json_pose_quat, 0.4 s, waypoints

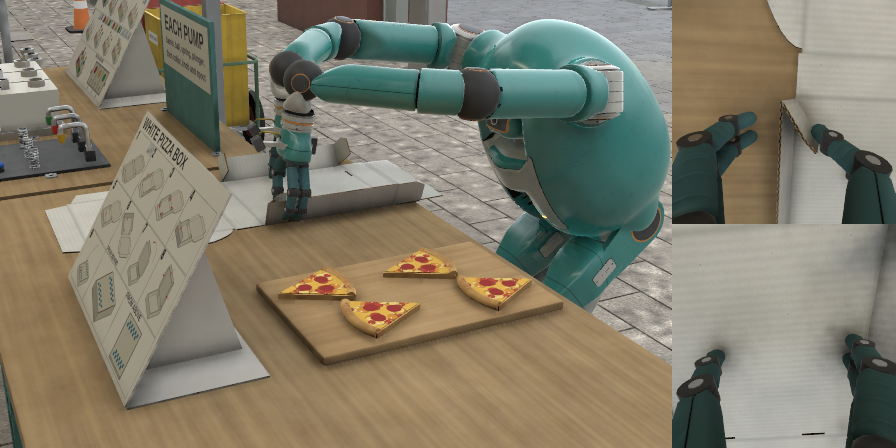R 636 -43 16, 1 0 -100, -5 -100 0, 126, tips 0 -76 145, 12 75 147, -12 75 147. L 720 139 41, 17 -2 -99, -3 -100 2, 60, tips 0 39 146, 12 -38 147, -12 -38 147. Base. Camera 1320 1635 647, -40 -84 -37, -90 43 0
{"right": {"position": [0.636, -0.043, 0.016], "rotation": [0.002, 1.000, -0.024, 0.006], "gripper": 0.126, "thumb": [0.000, -0.076, 0.145], "index": [0.012, 0.075, 0.147], "middle": [-0.012, 0.075, 0.147]}, "left": {"position": [0.720, 0.139, 0.041], "rotation": [0.010, 0.996, -0.017, 0.086], "gripper": 0.060, "thumb": [0.000, 0.039, 0.146], "index": [0.012, -0.038, 0.147], "middle": [-0.012, -0.038, 0.147]}, "base": [0.000, 0.000, 0.000]}

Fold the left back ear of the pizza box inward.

{"right": {"position": [0.636, -0.043, 0.006], "rotation": [-0.003, 1.000, -0.023, 0.004], "gripper": 0.118, "thumb": [0.000, -0.075, 0.146], "index": [0.012, 0.071, 0.148], "middle": [-0.012, 0.070, 0.148]}, "left": {"position": [0.711, 0.160, 0.040], "rotation": [0.004, 0.998, -0.015, 0.054]}}
